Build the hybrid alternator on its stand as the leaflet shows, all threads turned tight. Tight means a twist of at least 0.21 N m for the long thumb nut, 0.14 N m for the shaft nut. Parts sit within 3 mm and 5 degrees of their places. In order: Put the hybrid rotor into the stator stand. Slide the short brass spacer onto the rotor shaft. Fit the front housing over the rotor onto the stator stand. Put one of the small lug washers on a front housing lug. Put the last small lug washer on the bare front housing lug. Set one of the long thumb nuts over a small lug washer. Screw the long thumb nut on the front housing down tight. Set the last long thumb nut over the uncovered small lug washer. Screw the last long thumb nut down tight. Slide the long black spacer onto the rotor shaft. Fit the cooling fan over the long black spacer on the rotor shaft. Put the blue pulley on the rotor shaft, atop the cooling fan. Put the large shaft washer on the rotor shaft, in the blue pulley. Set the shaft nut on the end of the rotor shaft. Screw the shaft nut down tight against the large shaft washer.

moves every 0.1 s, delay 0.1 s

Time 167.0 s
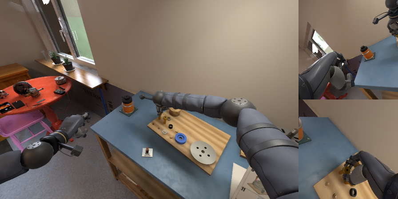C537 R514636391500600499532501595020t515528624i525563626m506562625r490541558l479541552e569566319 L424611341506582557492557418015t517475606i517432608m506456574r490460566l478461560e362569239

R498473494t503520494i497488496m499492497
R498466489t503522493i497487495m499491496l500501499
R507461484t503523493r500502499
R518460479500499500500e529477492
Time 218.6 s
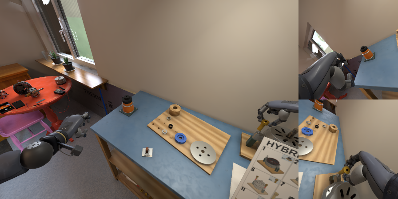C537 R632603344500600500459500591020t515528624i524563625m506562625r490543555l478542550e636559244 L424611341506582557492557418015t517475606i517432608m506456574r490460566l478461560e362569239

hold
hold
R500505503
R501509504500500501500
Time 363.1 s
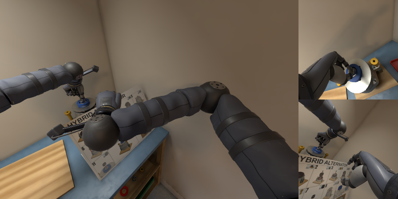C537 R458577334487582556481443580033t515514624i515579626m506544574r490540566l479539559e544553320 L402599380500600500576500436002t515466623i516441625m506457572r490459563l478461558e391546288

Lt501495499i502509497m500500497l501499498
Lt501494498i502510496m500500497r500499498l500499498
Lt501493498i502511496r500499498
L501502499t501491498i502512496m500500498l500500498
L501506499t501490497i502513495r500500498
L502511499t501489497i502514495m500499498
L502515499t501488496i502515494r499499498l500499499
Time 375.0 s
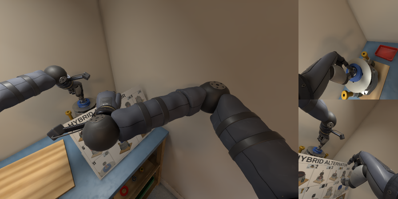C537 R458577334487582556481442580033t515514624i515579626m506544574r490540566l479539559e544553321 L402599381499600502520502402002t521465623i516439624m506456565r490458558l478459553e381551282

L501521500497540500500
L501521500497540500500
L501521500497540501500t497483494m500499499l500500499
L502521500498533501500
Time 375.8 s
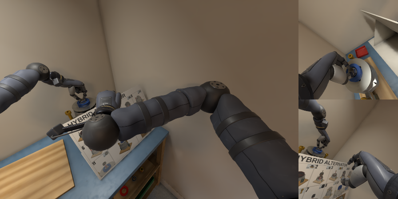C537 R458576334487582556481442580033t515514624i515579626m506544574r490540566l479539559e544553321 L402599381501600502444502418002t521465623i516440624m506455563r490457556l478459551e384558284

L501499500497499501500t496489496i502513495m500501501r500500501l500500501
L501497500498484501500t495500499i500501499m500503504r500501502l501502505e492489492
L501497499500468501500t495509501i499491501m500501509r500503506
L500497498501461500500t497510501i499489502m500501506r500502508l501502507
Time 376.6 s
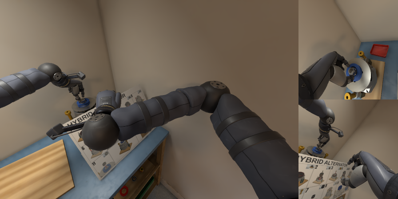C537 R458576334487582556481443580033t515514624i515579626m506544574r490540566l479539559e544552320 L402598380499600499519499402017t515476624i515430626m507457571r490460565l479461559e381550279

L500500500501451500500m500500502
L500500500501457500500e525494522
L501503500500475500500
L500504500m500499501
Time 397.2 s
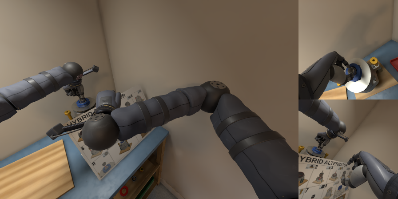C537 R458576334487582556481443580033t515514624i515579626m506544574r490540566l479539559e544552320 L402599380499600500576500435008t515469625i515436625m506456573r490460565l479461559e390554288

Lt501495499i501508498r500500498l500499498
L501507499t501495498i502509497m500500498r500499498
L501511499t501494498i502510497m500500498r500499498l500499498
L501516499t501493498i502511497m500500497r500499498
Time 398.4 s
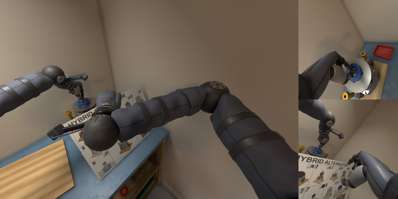C537 R458576334487582556481442580033t515514624i515579626m506544574r490540566l479539559e544553321 L402599381499600502513502401002t521464623i516440625m506455566r490458559l479459553e380557281

L502521500497540500500t496484494i503519493m500500498r500499498
L502521500497541501500t497483494i504520492l500500499
L502521500497539501500
L502521499497526500500
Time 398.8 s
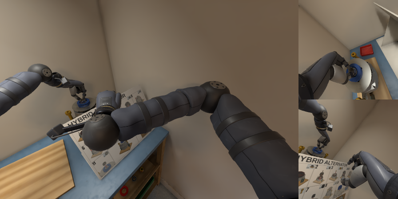C537 R458576334487582556481442580033t515514624i515579626m506544574r490540566l479539559e544553321 L402599381500600502456502410002t521465623i516441625m506455564r490457557l478459552e381560281

hold
hold
L502521499497502501500
hold
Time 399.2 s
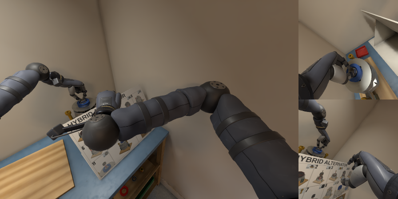C537 R458576334487582556481442580033t515514624i515579626m506544574r490540566l479539559e544553321 L402599381501600502444502417002t521465623i517441625m506455563r490457557l478459551e384561284

hold
L502509499m500500499r499500499
L502499499497499501500t496488496i501514495m500500501r500501501l500500501e499494499
L502497499498483501500t496500499i500501499m500500502r500500503l501501504e490490490
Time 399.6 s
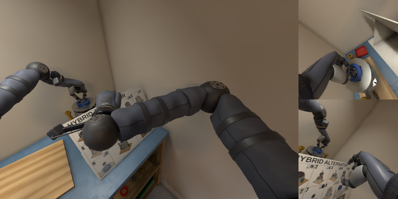C537 R458576334487582556481443580033t515514624i515579626m506544574r490540566l479539559e544553320 L402599380500600501443501418002t520465623i517441625m506455563r490457556l478459551e385561284

L501497498499467500500t496509501i498491501m500503508r500502508l501502507
L500497497500460500500t499510501i499488501m500501509r500502507l501501504
L500499499501458500500t499510501
L501501501501457500500i499496500r500501503l500500502e502499503
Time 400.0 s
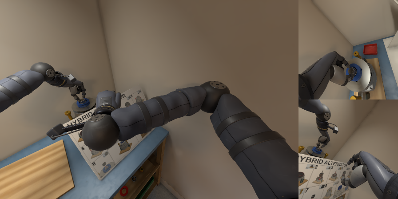C537 R458576334487582556481443580033t515514624i515579626m506544574r490540566l479539559e544553320 L402598380500600499489499401013t515473624i515433625m507457571r490459564l479460557e380557280

L501501502500454500500t500501500m500500502r500500502
L501500501500452500500
L501498500500451500500
L500500500500460500500
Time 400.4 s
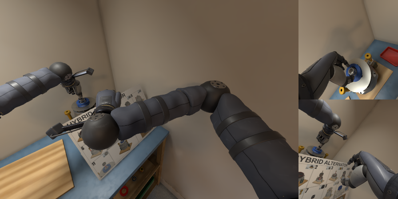C537 R458576334487582556481443580033t515514624i515579626m506544574r490540566l479539559e544552320 L402598380500600500556500417017t515476624i515430625m507457574r490460566l478461559e384555283

L500504500500480501500
L500506500
L499503499499499500500
hold
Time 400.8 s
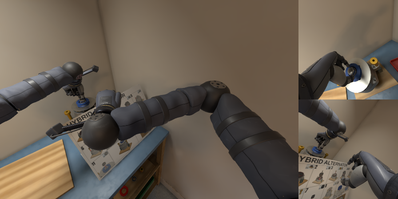C537 R458576334487582556481443580033t515514624i515579626m506544574r490540566l479539559e544552320 L402599380499600500576500435017t515476624i515430625m507457574r490460566l478461559e390555288

hold
L502500500
hold
Lt500496500i500503500
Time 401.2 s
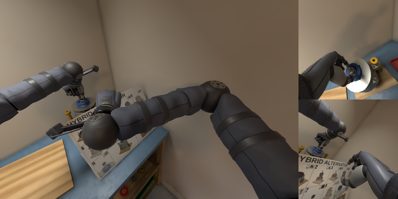C537 R458576334487582556481443580033t515514624i515579626m506544574r490540566l479539559e544552320 L402599380500600500576500435017t515476624i515430625m507457574r490460566l478461559e390555289

Lt500495500i500505500
L500500500t500495500
Lt500496500i501500500
Lt500497499i501504499
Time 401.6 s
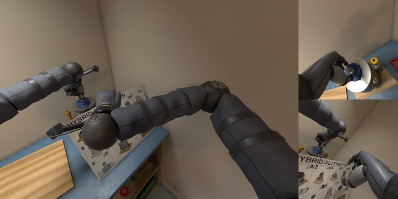C537 R458576334487582556481443580033t515514624i515579626m506544574r490540566l479539559e544552320 L402599380500600500576500435012t515472625i515433626m507457574r490460566l478461559e390555289

Lt500493498i501508498m500500499r500500498l501500499
Lt501494498i501509498m500500497r500500497l501500498
hold
Lt501496499m500500497r500500497l500500498
Lt500496499i500505499m500500498
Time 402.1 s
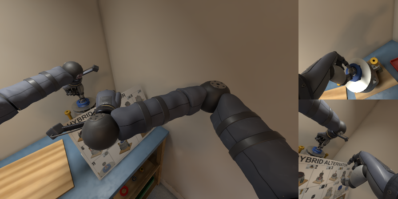C537 R458576334487582556481443580033t515514624i515579626m506544574r490540566l479539559e544552320 L402598380500600500576500435004t515467623i516438624m507457571r490460564l479461557e390555289

Lt500496499i500506498m500500498r500499498l500499498
L501506499t501495499i501507498m500499498r500499498
L500511499t501494499i501508498m500499498
L500516499t501493498i502509497r500499498l500500499
L500521500t501493498i502511497m500500498l500500499e499505500
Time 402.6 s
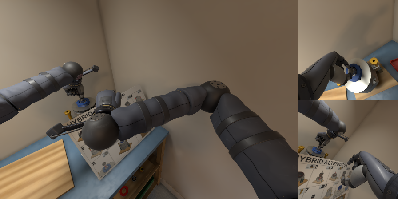C537 R458576334487582556481443580033t515514624i515579626m506544574r490540566l479539559e544552320 L402599380499600501576501435003t515465623i516438624m507456568r490459561l479460555e390556289

L500522500t501492497i502512496r500499498
Lt501491497i502514496m500500498l500500499
hold
Lt501489497i502516495m500500498r500500499l500499499
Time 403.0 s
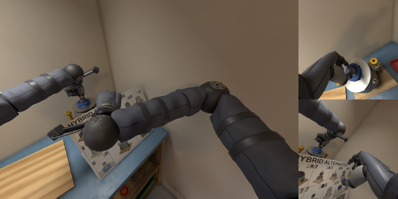C537 R458577334487582556481442580033t515514624i515579626m506544574r490540566l479539559e543553321 L402600381499600502576502435003t515464622i516437624m507456566r490458559l478460554e389556290

L499522500497502499500t502488496i503517494r499500498l500499499
L499522500497515499500
L499522500497530500500t502486495i503519493m500499499r500499498l500500499
L499522501497538500500
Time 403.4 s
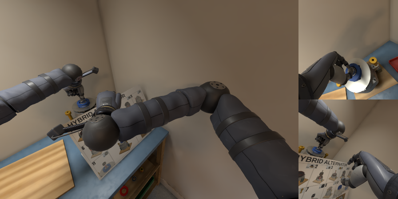C537 R458576334486582556481442580033t515514624i515579626m506544574r490540566l479539559e543553321 L402600381499600502570502429002t517464622i515437624m507456565r490458557l478459553e387556288

L500522501497540500500
L500522501497540500500e487509487
L501522501497540500500e492508492
L501522501497540500500t496486495i503518494m500500499l501499499
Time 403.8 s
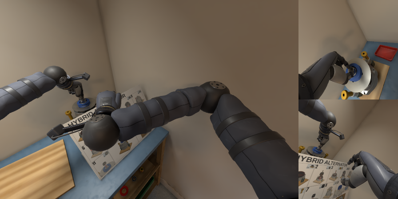C537 R458576334487582556481442580033t515514624i515579626m506544574r490540566l479539559e543553321 L402600381499600502520502402002t521463622i516438624m507455564r490457556l478459552e380558281

L501522501497540500500
L501522500497540501500
L501522500497538501500
L502522500497526501500
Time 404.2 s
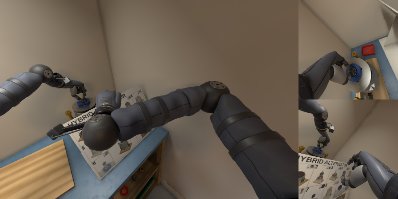C537 R458576334487582556481442580033t515514624i515579626m506544574r490540566l479539559e544553321 L402599381500600502462502407002t521464622i516439624m507455563r490457556l478458551e381561281

hold
hold
L501522500497502500500
hold
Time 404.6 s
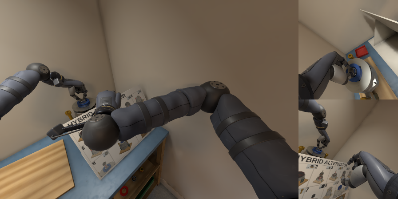C537 R458576334487582556481442580033t515514624i515579626m506544574r490540566l479539559e544553321 L402599381500600502444502417002t521464622i516439624m507455563r490457556l478458551e384562284

hold
L501513499498500501500
L500505496500498500500t495491497i502511497m499500502r500501501l501501501
L496498489505495498500t495504500i500498500m500503504r500502504l501502504
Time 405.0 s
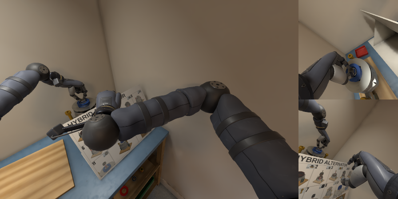C537 R458576334487582556481442580033t515514624i515579626m506544574r490540566l479539559e544553321 L402599381500600502444502417002t521464622i516439624m507455563r490457556l478458551e384562284

L491491480510491496500t495514502i499489501m499501509r500501506l500501505
L487484471512488495500t497518503i500488501m500501506r500501505l500501504e465499452
L485481466513488495500
L486483465513488494500i500496500m500500502r500500502l500500502
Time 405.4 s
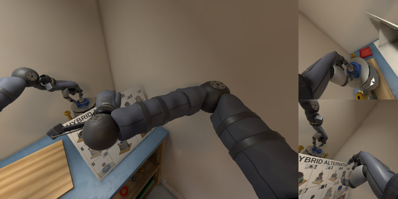C537 R458576334487582556481443580033t515514624i515579626m506544574r490540566l479539559e544552319 L399596373504599515456515412016t515474624i515430625m506457570r490459562l479459556e372563267

L487486467512488494500t500502500m500500504r500500502l500500502
L487485467512488495500
L487484466511489495500r499500502
L489485471510491495500l500501501
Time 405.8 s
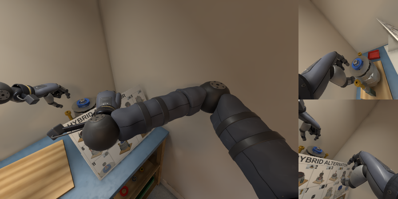C537 R458577334487582556481443580033t515514624i515579626m506544574r490540566l479539559e544553320 L393588358506593535475536410024t515480625i515426625m506457574r490459564l478460558e362561243

L492488479507493496500
L496494490504496498500r500501501
L500499498l501500501
L501501501
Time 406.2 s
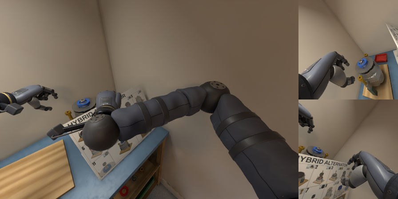C537 R458577334487582556481443580033t515514624i515579626m506544574r490540566l479539559e544553320 L389583350507588547486548413024t515480625i515426625m506457574r490459565l478461559e360559230

hold
hold
hold
hold
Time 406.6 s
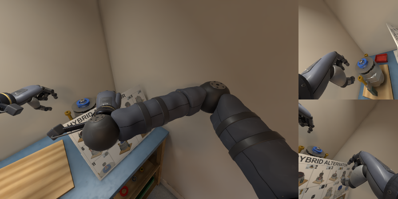C537 R458577334487582556481443580033t515514624i515579626m506544574r490540566l479539559e544553320 L389583349507588547487547413024t515480625i515426625m506457574r490460566l479461560e360559229

hold
hold
hold
hold
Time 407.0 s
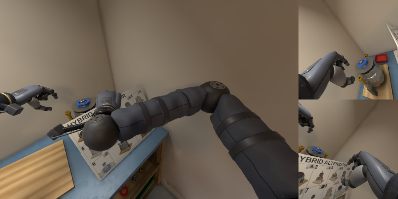C537 R458577334487582556481443580033t515514624i515579626m506544574r490540566l479539559e544553320 L389583349507588547486547413024t515480625i515426625m506457574r490460566l479461560e360559229

hold
hold
hold
hold
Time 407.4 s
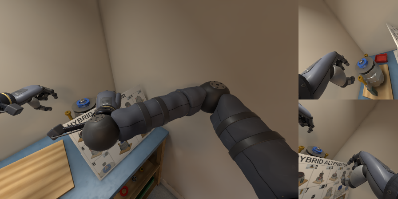C537 R458577334487582556481443580033t515514624i515579626m506544574r490540566l479539559e544553320 L389583349507588547486547413024t515480625i515426625m506457574r490460566l479461560e360559229

hold
hold
hold
hold
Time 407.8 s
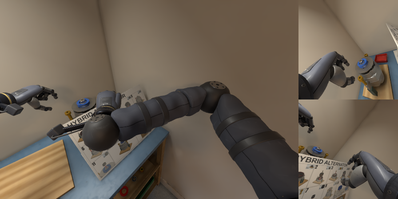C537 R458577334487582556481443580033t515514624i515579626m506544574r490540566l479539559e544553320 L389583349507588547486547413024t515480625i515426625m506457574r490460566l479461560e360559229

done
